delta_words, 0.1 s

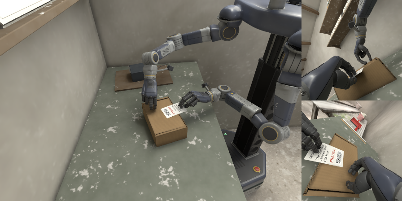R -42 631 721, -7 100 -1, -2 -1 -100, 23, tips 15 28 125, 23 66 125, 6 66 125, -10 40 66, -21 39 60. L 110 644 710, -79 53 -31, 49 85 19, 4, tips 15 -37 125, 23 -57 126, 6 -56 126, -10 -40 66, -21 -39 59. Base. Camera 1575, -5 64 77, 100 9 0

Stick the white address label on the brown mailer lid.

R down 4 away 1 tipaway 0 open 2t500499500i500503500m500500500r501500500l500500500 L right 0 close 4t500494499i500505499m500504499r500500500l500500500 B500500500
